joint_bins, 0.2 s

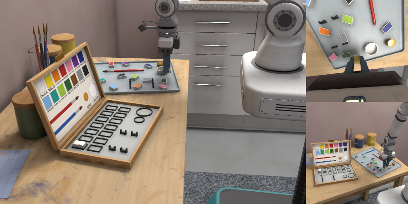R joints 6 26 133 -1 21 -7, 432 -43 50, 0 -1 -100, 3 -100 1, 18. Torso joints 541. Base. Camera 256 1202 562, 16 -87 -46, -98 -17 -1

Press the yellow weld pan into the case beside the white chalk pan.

107 123 120 128 141 151 0 128 128 128 128
